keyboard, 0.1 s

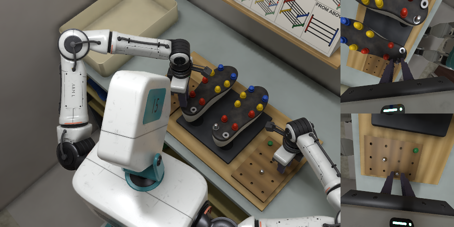R 284 1280 543, 0 100 0, 71 0 70, 25. L -47 1159 752, 0 100 0, -22 0 -97, 24. Base. Camera 1344, -7 85 52, 100 8 0

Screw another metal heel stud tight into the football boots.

L> x24
